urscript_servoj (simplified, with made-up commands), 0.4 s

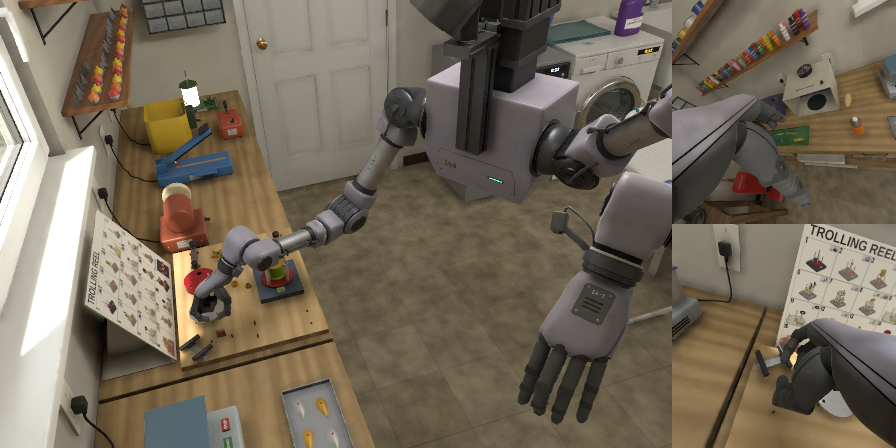R joints 19 18 81 8 -61 48, 612 -421 101, 23 28 -93, 75 -66 -1, 8, tips 15 30 109, 22 63 110, 5 43 74, -11 40 66, -27 38 60. L joints -23 142 75 -27 43 166, 592 425 556, 0 0 -100, -100 0 0, 96, tips 15 12 123, 26 -105 124, 5 -106 125, -16 -106 122, -40 -102 103. Torso joints 675. Base. Camera 1079 560 1127, -56 -58 -59, -68 73 -7
right: servoj([0.3380, 0.3177, 1.4157, 0.1380, -1.0609, 0.8316])
right: rq_move(233)
right: set_thumb([0.015, 0.030, 0.109])
right: set_index([0.022, 0.063, 0.110])
right: set_middle([0.005, 0.043, 0.074])
right: set_ring([-0.011, 0.040, 0.066])
right: set_little([-0.027, 0.038, 0.060])
left: servoj([-0.4042, 2.4845, 1.3052, -0.4642, 0.7468, 2.9035])
left: rq_move(0)
left: set_thumb([0.015, 0.012, 0.123])
left: set_index([0.026, -0.105, 0.124])
left: set_middle([0.005, -0.106, 0.125])
left: set_ring([-0.016, -0.106, 0.122])
left: set_little([-0.040, -0.102, 0.103])
set_torso([0.675])
set_base([0.000, 0.000, 0.0000])

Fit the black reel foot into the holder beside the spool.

right: servoj([0.3703, 0.2467, 1.3249, -0.1119, -1.0468, 1.1704])
right: rq_move(232)
right: set_middle([0.005, 0.043, 0.073])
right: set_ring([-0.012, 0.040, 0.066])
